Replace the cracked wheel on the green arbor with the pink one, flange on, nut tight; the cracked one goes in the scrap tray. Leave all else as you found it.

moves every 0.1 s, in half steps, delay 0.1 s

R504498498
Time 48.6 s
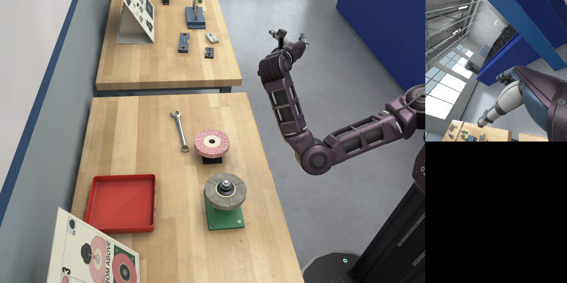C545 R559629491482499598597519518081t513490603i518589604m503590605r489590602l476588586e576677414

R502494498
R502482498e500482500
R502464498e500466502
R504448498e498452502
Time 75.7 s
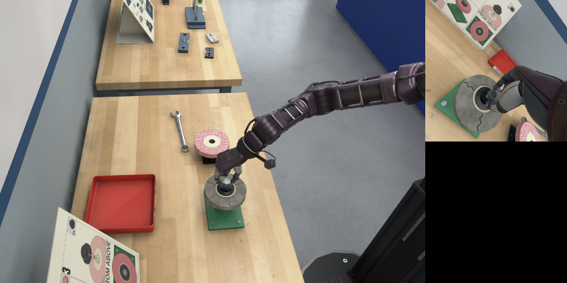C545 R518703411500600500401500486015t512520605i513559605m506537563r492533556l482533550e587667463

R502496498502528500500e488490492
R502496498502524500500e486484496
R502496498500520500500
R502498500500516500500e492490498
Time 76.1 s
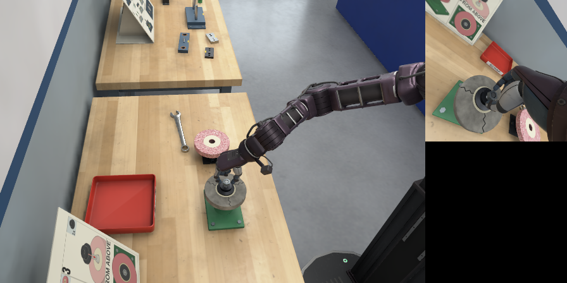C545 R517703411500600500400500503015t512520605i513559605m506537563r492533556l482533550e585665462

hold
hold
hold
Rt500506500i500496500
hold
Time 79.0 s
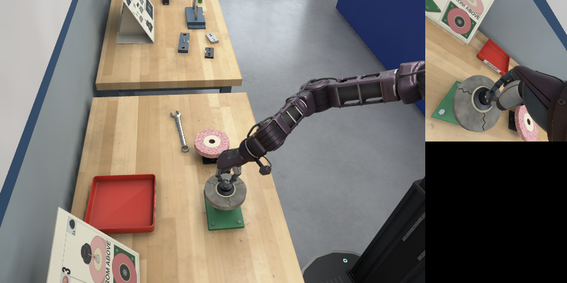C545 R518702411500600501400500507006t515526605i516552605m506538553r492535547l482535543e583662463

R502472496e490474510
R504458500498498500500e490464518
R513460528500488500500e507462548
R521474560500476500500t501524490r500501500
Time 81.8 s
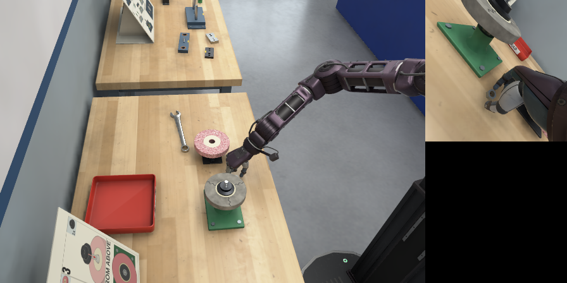C545 R528735442500600500407500463018t513518605i513560605m506536561r491534554l482534548e599659485

Rr500500502l500500501
Rm500500501
hold
Rl501500501
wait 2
R502476498t500498500i500502500l500499501
R504454498t500495500i500505500
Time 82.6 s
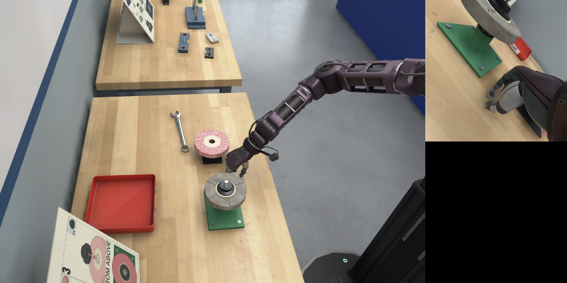C545 R528734442500600500407500463019t513518605i513561605m506536562r492534555l482533550e599659485

R518438490494508498500t500493500i500506500
R534436481488518496500
R537434473482526494500e515464530
R529434467480528494500e510470522
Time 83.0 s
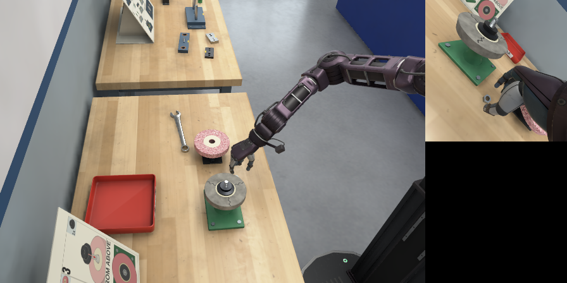C545 R533721439501600492404499473028t513511605i513567605m506537562r492534555l482533550e602652491

R519436464478530494500
R511444464478530494500
R503448462478530496500
R497452462478528498500
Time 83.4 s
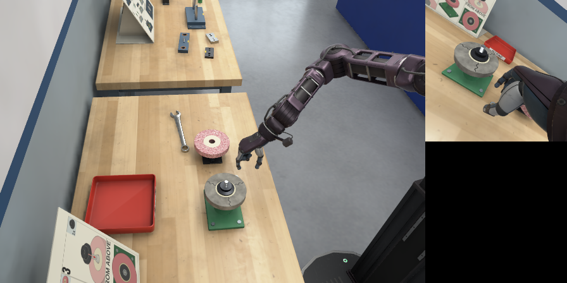C545 R536709432501597477400500494028t513511605i513567605m506537562r492534555l482533550e602650492

R489456460478528500500
R481462458478530502500
R475466457478530502500
R467472457480530502500
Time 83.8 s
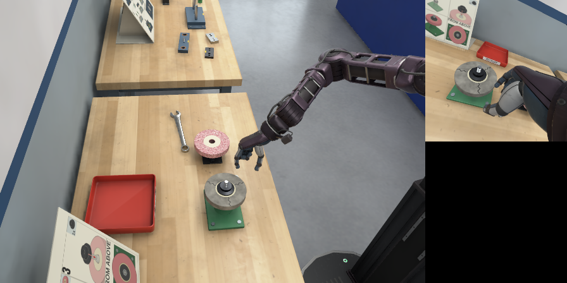C545 R532701423494592462401500515028t513511605i513567605m506537562r492534555l482533550e600654489

R459476457480528504500
R453482455480528506500
R449488457482526506500
R451500463486522506500
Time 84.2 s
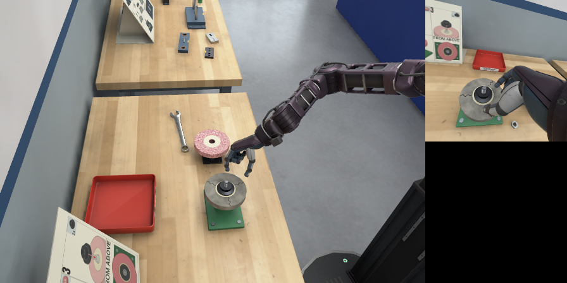C545 R522697415483586452406500534029t513511605i513567605m506537562r492534555l482533550e596662480

R467520477492514504500
R488536490e500518484
R500542498e506512496
R502534500
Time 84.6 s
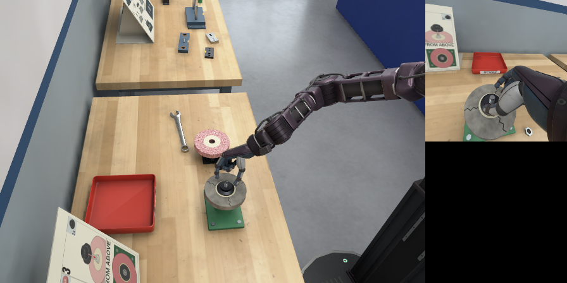C545 R517703412479584450408500540029t513511605i513567605m506537562r492534555l482533550e594666475

R504528500
R504522498
R502512498
hold
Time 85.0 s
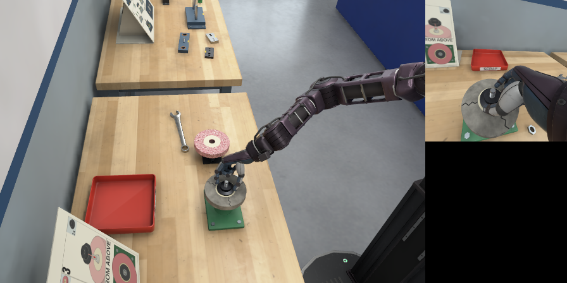C545 R518708412479584450408500540029t513511605i513567605m506537562r492534555l482533550e595668474

hold
Rt500507500i500495500
hold
Rt500506500i500495500
R502500498t500502500i500494500
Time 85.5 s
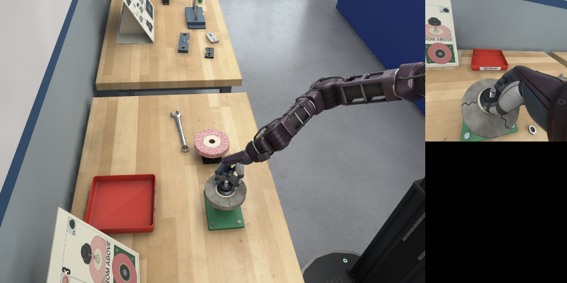C545 R518708412479584450408500540021t513516605i513563606m506537562r492534555l482533550e595668474

Rt500500499i500494500
Rt500501500i500498500
Rt500509498i501493498m500500499r500500499l500500499
Rt501516497i502487497m500500497r500500497l501500498
Rt501520495i502483495
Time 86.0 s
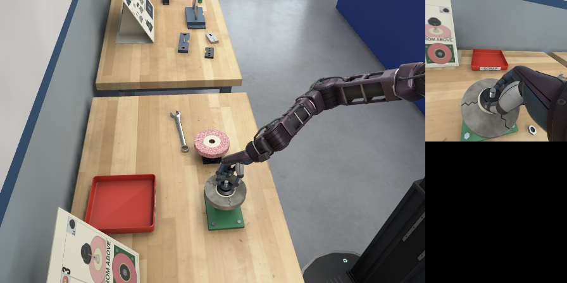C545 R518708412479584450408500540018t513517604i513559605m506537561r492534554l482533549e595668474

Ri502483495m500500497l501500498
Rt501513497i501487497m500500497r500500498l501500498
Rt501508499i501492499r500500498
Rm500500497r500500498l500500498
Ri501492498r500500498l500500498
Rm500500497r500500498
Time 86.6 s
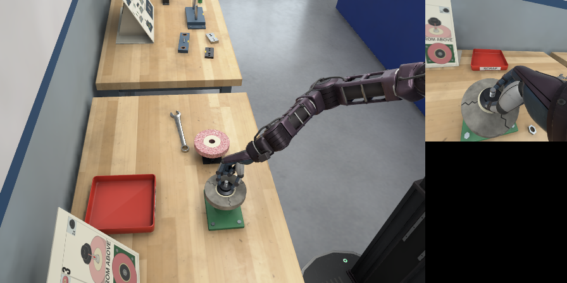C545 R518708412479584450408500540018t513518605i513560605m506537555r492533550l482533545e595668474

hold
hold
Rm500501499r500501499l500501499
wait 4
R500500498r500501499l500501499
hold
hold
R500490498500500502500r499501500
R500480498498500502500
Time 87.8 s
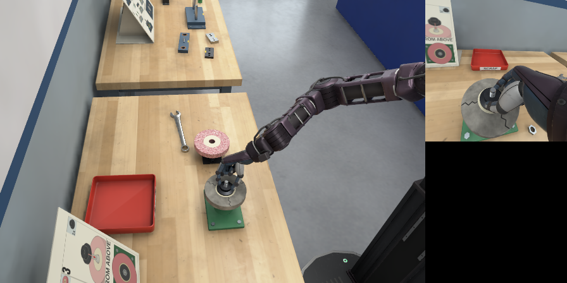C545 R518707412479584450408500539019t513517605i513559605m506538553r492535548l482535543e595668474

R500464498
R502454498t501511498i501491498
R502446498t502513498i502489498r500500499
R506448500t502514497i502488497
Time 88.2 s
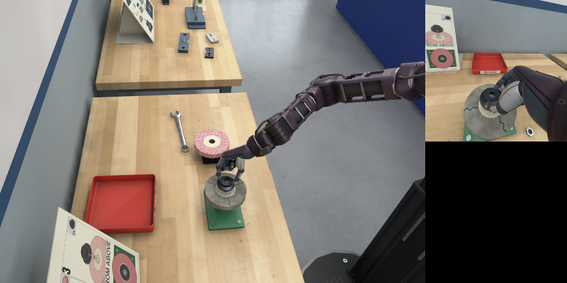C545 R517699412478584450408500540018t512518605i513559605m506538553r491536548l482535543e594665475

R532462507t502509498i501492498
R562484515t501510498i501490498e527480543
R584504522t501512497i501488497e541480555
R593516526t501514497i502486497e547478557
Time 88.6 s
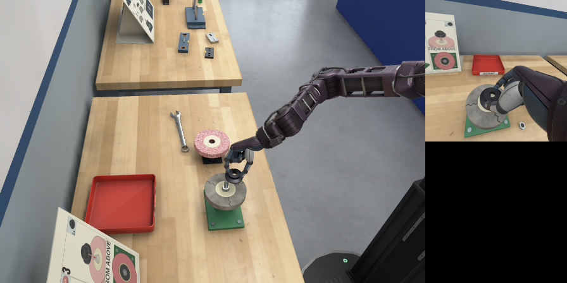C545 R527695415478584450408499540018t513518605i513560605m506538553r491536547l482535543e599661483

R591530528t501516496i502484496
R585542528t501517495i502482495
R571560529t502518495
R557574527i503482495
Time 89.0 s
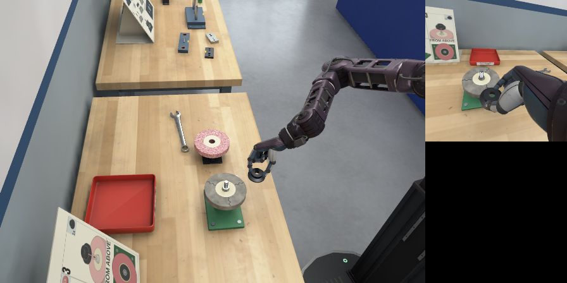C545 R544703421478583450408499540017t513519604i512559605m506538553r491536547l482535543e609659492

R534582523
R514586520
R496580514e512530488
R486570508
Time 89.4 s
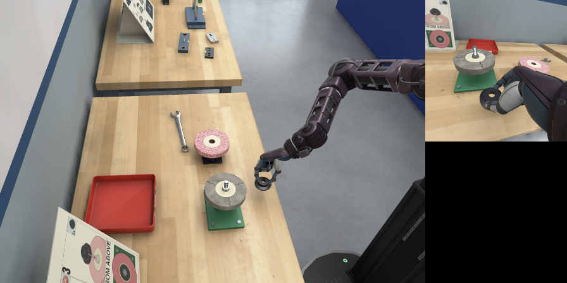C545 R548720425478584450408500539017t513519604i513559605m506538553r491536547l482535543e614664492

R486554502
R494546500
R500534500
R502528500
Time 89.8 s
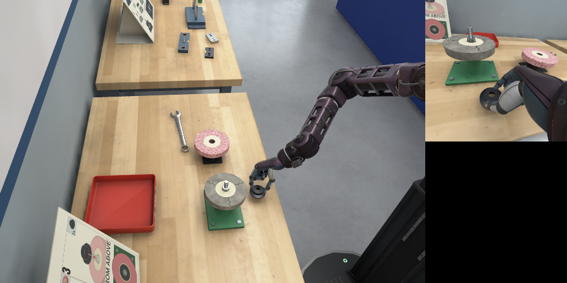C545 R546730426478584449408500539017t513519604i513559605m506538553r491536547l482535543e615669489

R502520498
R502516498t501513497i502486497
R500508498t500505499i500495499
Rt500499500i500501500
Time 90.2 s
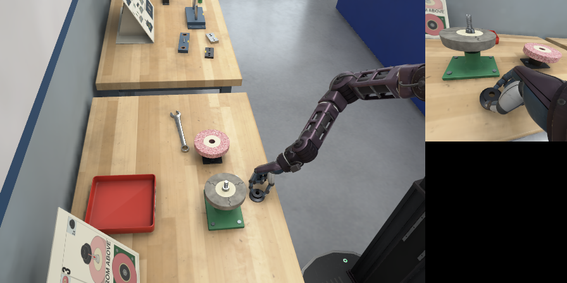C545 R546734426478584450408500539018t513518604i513560605m506538553r491536547l482535543e616671487

Rt500497500i500503500
Rt500496500i500505500
Rt500492500i500508500m500499504r500500501l500500501
Rt500494500i500506500m500499506r500498505l500498505
Rm500499506r500499504l500499504
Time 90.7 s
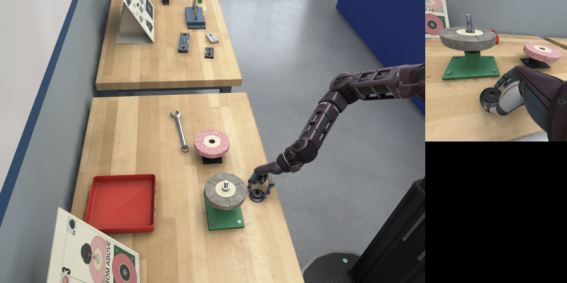C545 R546734426478584450408500539028t513512604i512567605m506537555r491535548l482535544e616672487

Rm500500505l500500502
Rr500500502l500500501
Rl500500501
hold
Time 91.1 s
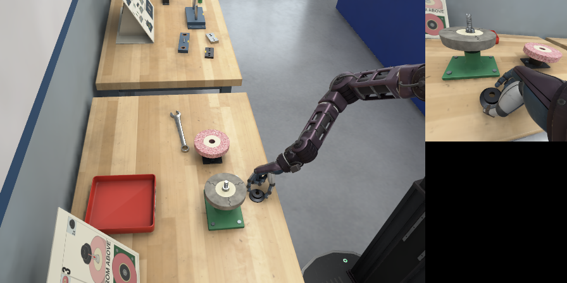C545 R546734426478584450408500540031t513510604i512569605m506537562r491534553l481534548e616672487

Rm500500501r500500502l501500501
Rl501500501
Rr500500502
Rl500500501
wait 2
R502486498
R502472498
R500462498
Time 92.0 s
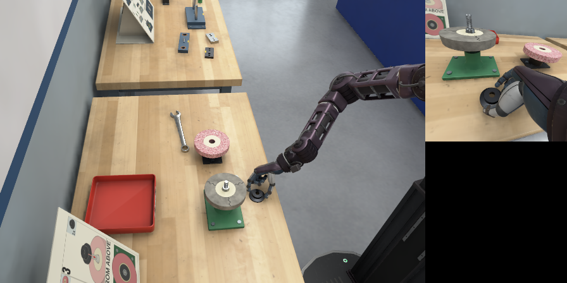C545 R546732426478584450408500540031t513510604i512569605m506536562r491534555l482533549e616670488

R500464498
R500476498
hold
hold
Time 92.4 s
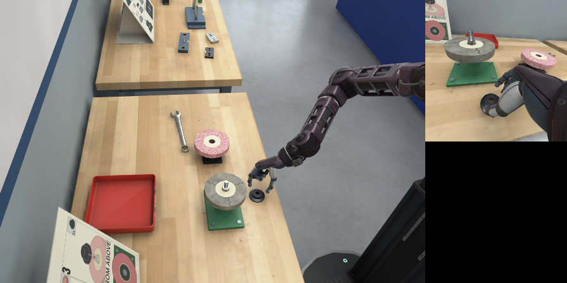C545 R546726426478584450408500540031t513510604i512569605m506537562r491534555l482533549e615667490

hold
Ri500501500
Rt500496501i501506501m499501510r500500503l501499501
Rt500488501i503513501m498510528r500501521l502497511
Rt500483499i505517499m498535539r498522543l499507532
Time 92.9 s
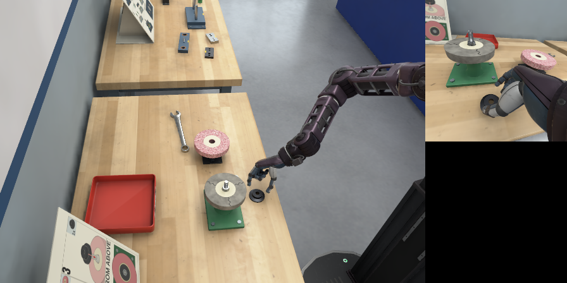C545 R546726426478584450408500540040t513504605i514577607m505538576r492533562l483531553e615667490

Rt500485498i504513498m499546531r497550541l494534539
Rm500536513r497549522l492555522
Rm500520501r500533503l495543504
Rm500510499r501514498l499522495
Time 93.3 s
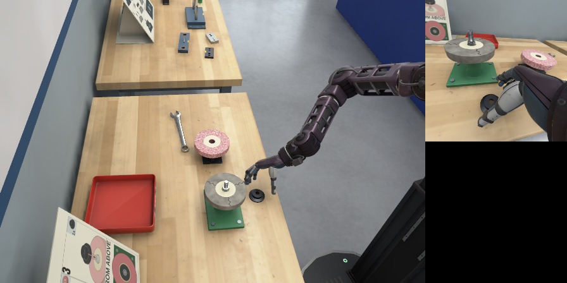C545 R546726426478584450408500540081t512490603i517587605m503583606r488584603l476580589e615667490

Rl501508496
R502498498506494502500t500511501i500488500m500489499r501489500l501488504
R504494498518484506500t500516502m500488500r500488500l501490504
R506490498532470507500t500514501i500489500m500488500r500489500l500488503
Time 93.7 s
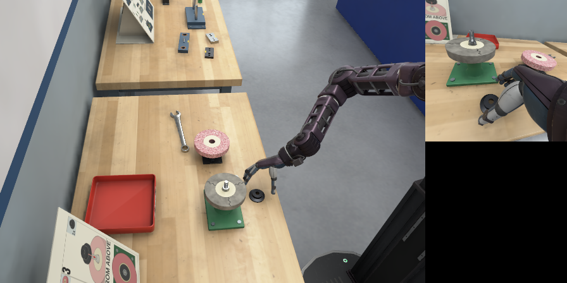C545 R546726426479586453406496535066t513499605i517577606m503579605r490579602l477574592e614667490

R510490498542460511500t500511500i500489500m500488500r500489500l500490500e476470507
R510490498548456513500t500509499i500488500m500488500r500488500
R508492500550454513500t500506500i500494500m500493500r500492500l500499498
R508494500550452513500t500505500m500499500r500494500l500500499
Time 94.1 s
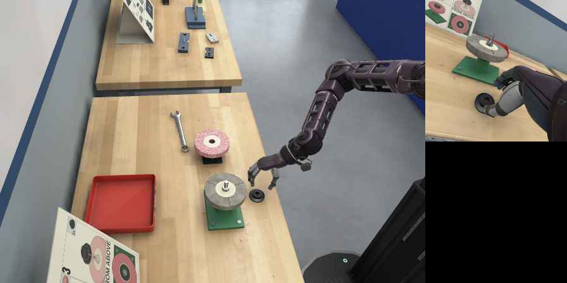C545 R548725426482596477402482503042t513511605i517565605m503566605r490566602l477565592e610662491

R506494502550452513500i500498500m500497500
R506494502552452513500t500504500l500499500
R504492502552454513500t500505499i500496499
R502492502552452515500t500501500i500499500m500499500
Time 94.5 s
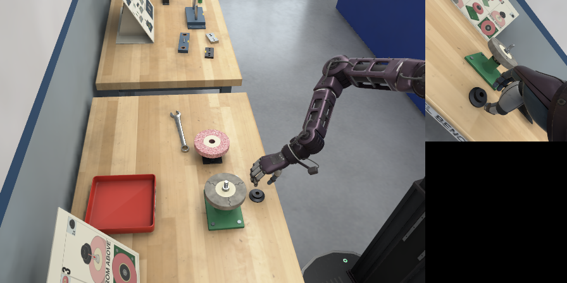C545 R549723428476597505409480463034t513516605i517563605m504563605r490563602l477565592e607659491

R502492504550452515500
R500494504552454515500t500499500
R500492504552454515500
R498492502552454513500
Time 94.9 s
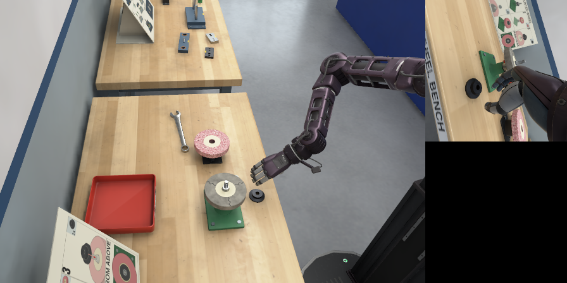C545 R548722430461587529429491431034t513516604i517563605m504563605r490563602l477565592e604656491

R496490502552454515500
R496492500552454515500
R496490500552454515500
R496492500552454515500
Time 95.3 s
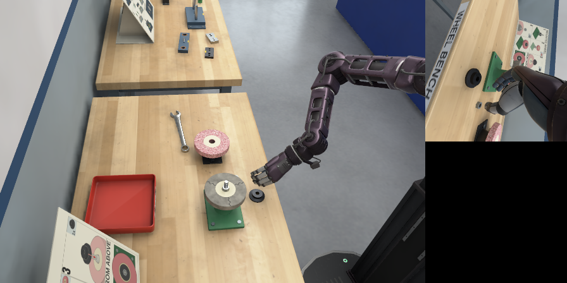C545 R547720431441569542454514412034t513516604i517563605m504563605r490563602l477565592e602655490

R494490498552454515500e484488494
R494490496552454515500
R492490494552454517500
R494492492552454517500
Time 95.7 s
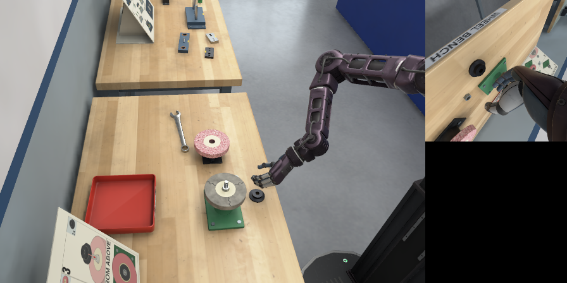C545 R544717431421546540481543412034t513516604i517563605m504563605r490563602l477565592e599653489

R494492492552456517500
R494492490554456517500
R494492488554456517500
R494492486554454517500
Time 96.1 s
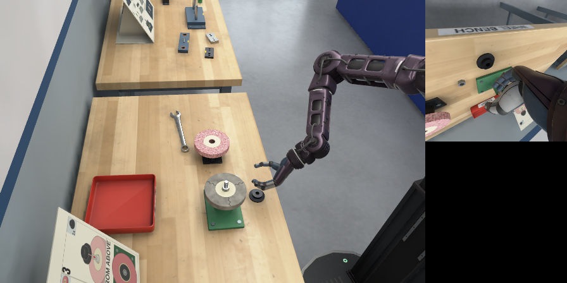C545 R543715428406523526499572431034t513516604i517563605m504563605r490563602l477565592e597653487

R496494484552456517500
R498496482552456517500
R498498482552456517500
R498500482552458517500
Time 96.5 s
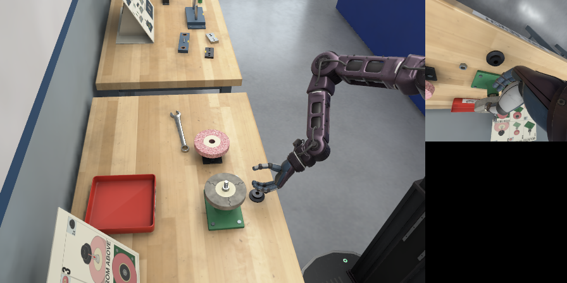C545 R541713425400506500506593463034t513516604i517563605m504563605r490563602l477565592e595653485

R500502480548460515500e484496486
R502504482544464513500
R502506484538468513500
R490506484526478509500
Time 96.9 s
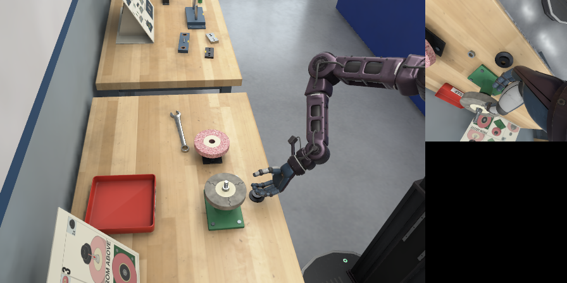C545 R541714420403500475502600495034t513516604i517563605m504563605r490563602l477565592e593653483

R466502483512490504500
R450500481504498500500
R446498479
R452498483
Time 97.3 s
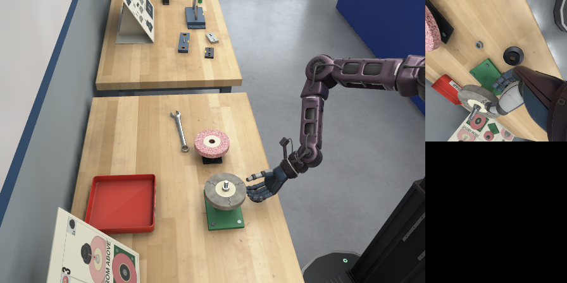C545 R533715417404500471500600501034t513516604i517563605m504563605r490563602l477565592e589653479

R462498487
R476498493
hold
hold
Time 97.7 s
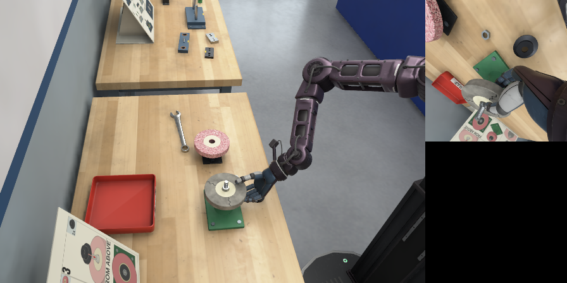C545 R527714415404500471500600500034t513516604i517563605m504563605r490563602l477565592e587653476

R502500498
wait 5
Rt500505500i500495500m500495500r500495500l500495500
hold
Ri500494500m500495500r500494500l500495500
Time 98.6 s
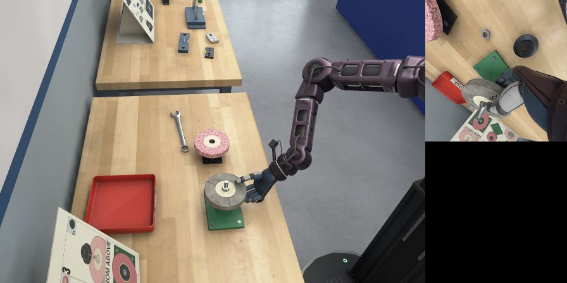C545 R527715415404500471500600500029t513518604i517560605m504560605r490561602l477562592e587653476

Rt500504500i500494500m500495500r500494500l500495500
Rt500504500i500494500m500495500r500494500l500495500
R502498498t500504500i500494500m500495500r500494500l500495500
Rt500504500i500499500m500497500r500499500l500495500
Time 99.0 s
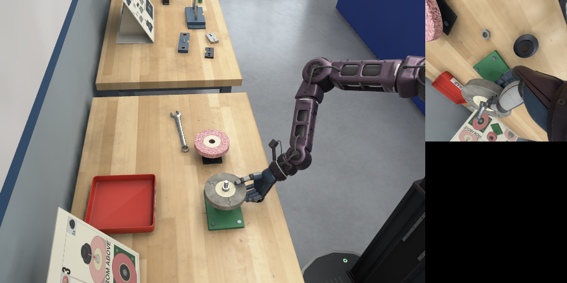C545 R527715415404501471500600500019t513523604i517554606m504554606r490554603l477556592e587653476

Rt500504499i500496499m500498499r500498499l500494500
Rt501517494i500489496m500495498r500496499
Rt503528487i500483493m500492496r500495498l501498500
Rt504532485i499482492m500491496r500495498l501497499
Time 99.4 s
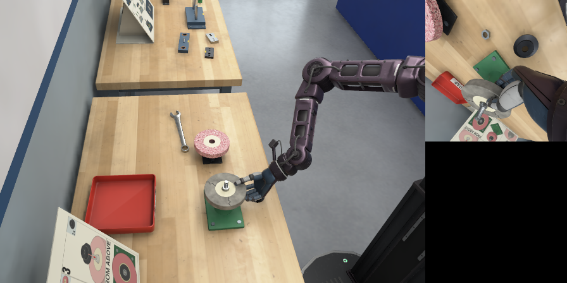C545 R527715415404500471500600500015t513525604i518552605m503553605r489552602l476551592e587653476

Ri499481492
hold
Rt503531485r501496499
Rl500499500
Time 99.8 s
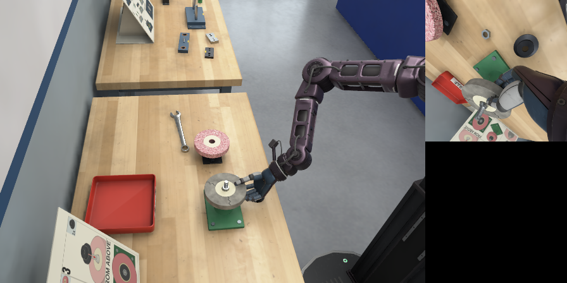C545 R527714415404500471500600501014t514525604i521551605m503552605r489551602l477550592e587653476

hold
hold
R502498502
hold
hold
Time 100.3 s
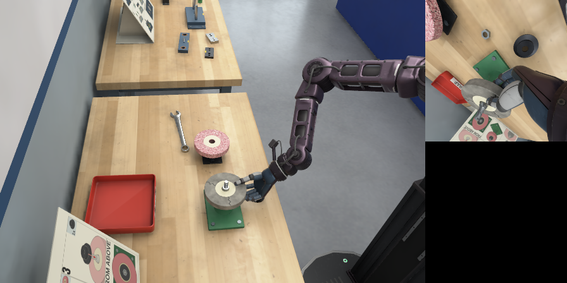C545 R527715415404500471500600500014t514525604i521551605m503552605r490552602l477551592e587653476

R502498500500500504500
R502498500500500508500
R502498500500500510500
R504496500500502508500i496481492l500497499
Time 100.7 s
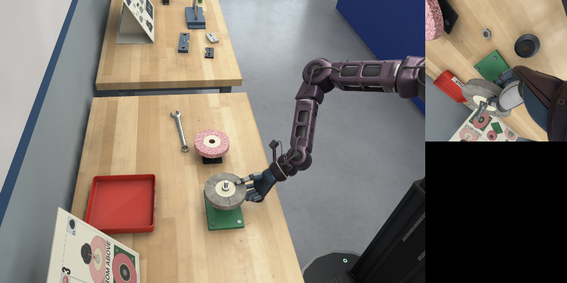C545 R527715415405497470496600501014t514525604i521551605m503552605r490552602l477551592e587654476

R504496500500502508500
R502496500500500510500
R502496502502500510500i492480491l501499500
R504496502502502510500
